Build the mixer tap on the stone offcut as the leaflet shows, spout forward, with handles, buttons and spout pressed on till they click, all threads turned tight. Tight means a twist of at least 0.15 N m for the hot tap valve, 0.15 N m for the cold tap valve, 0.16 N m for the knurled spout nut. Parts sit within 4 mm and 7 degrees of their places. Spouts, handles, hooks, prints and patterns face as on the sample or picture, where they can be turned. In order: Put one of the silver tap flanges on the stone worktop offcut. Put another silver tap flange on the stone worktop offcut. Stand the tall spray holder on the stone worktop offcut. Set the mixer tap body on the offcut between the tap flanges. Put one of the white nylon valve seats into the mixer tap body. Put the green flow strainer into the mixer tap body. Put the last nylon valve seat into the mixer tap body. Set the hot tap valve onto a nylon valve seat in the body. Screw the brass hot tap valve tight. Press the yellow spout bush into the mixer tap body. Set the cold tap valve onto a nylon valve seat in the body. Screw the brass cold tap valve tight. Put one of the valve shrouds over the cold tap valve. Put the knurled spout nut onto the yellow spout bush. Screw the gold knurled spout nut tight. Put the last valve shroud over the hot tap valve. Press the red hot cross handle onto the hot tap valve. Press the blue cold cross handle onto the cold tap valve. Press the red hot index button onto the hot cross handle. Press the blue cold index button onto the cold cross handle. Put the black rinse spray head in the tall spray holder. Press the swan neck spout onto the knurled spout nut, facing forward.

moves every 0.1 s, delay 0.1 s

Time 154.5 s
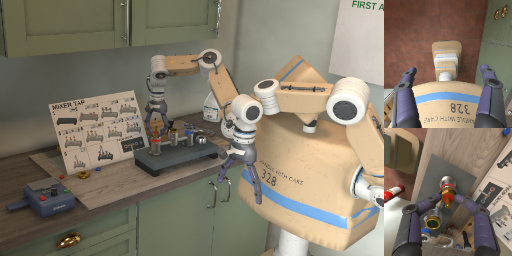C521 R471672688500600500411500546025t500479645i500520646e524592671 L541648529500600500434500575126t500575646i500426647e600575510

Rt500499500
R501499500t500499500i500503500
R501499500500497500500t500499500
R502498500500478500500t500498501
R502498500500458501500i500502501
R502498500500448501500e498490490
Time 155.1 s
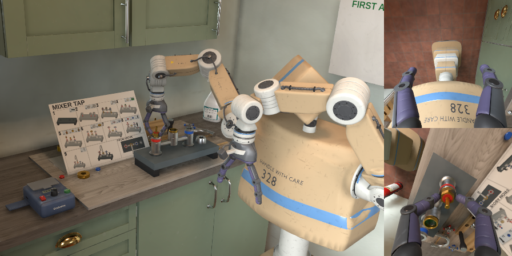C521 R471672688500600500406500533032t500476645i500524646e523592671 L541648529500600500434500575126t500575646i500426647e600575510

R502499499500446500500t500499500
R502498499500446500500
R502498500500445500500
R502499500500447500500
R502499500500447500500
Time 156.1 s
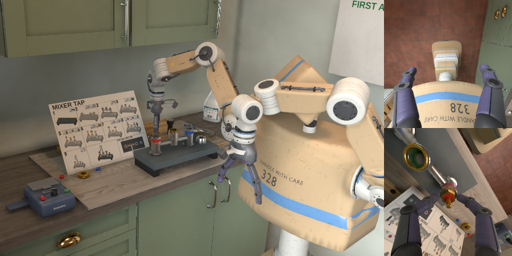C521 R471672688500600500509500400035t500474646i500525647e522582660 L541648529500600500434500575126t500575646i500426647e600575510

R502498500500447500500
R502499500500447500500e492496488
R502498500500446501500
R502498500500447501500
R501498500500447500500
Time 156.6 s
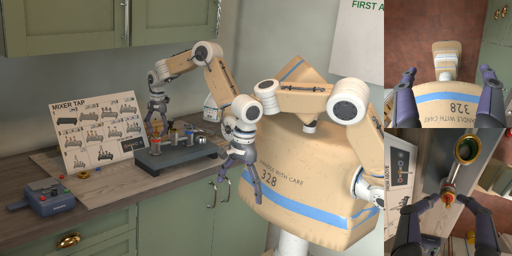C521 R471672688500600500589500455035t500474646i500525647e519579654 L541648528500600500434500575126t500575646i500426647e600575510

R501498500500446500500
R502499500500446500500
R502499500500446500500e497501499
R502498500500447501500e500501503
R502498500500447501500e500501503
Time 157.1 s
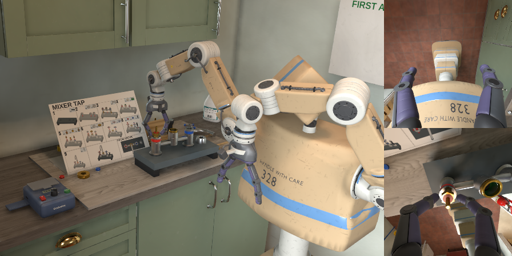C521 R471672688500600500586500551035t500474646i500525647e516579650 L540648528500600500434500575126t500575646i500426647e600575510

R502498500500447500500e498502502
R501499499500446500500e498503502
R501499499500451500500e498502501
R502498500500469500500
R502498500500489500500
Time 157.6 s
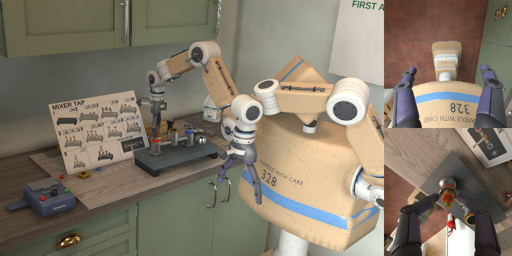C521 R471672688500600500505500600035t500474646i500525647e516579650 L541648528500600500434500575126t500575646i500426647e600575510

hold
Rt500506500i500493500
Rt500504499i500495498
Rt500514495i500479492
Rt500504500i500495500
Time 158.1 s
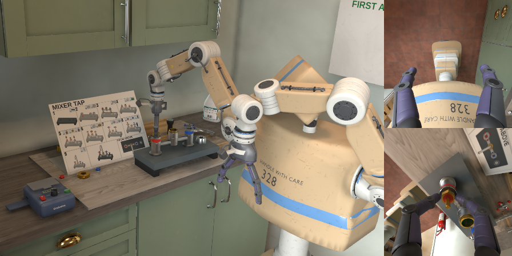C521 R471672688500600500496500600027t500478646i500521647e516579650 L541648528500600500434500575126t500575646i500426647e600575510

Rt500501501i500497500
Rt500513495i500479491
Rt500526487i500462478
Rt500531483i500456471
Rt500529484
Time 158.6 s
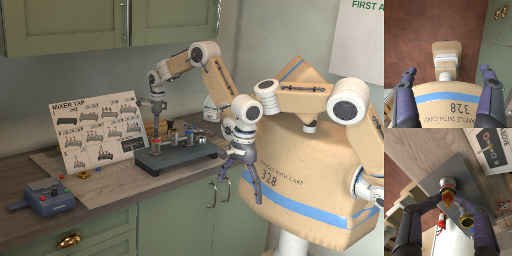C521 R471672688500600500496500600020t500481645i500518645e516579650 L541648528500600500434500575126t500575646i500426647e600575510

Rt500531483i500456471
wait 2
R502498500500522500500
R502498500500544500500
R502498500500553501500
R502498500500554501500
R502498500500553500500
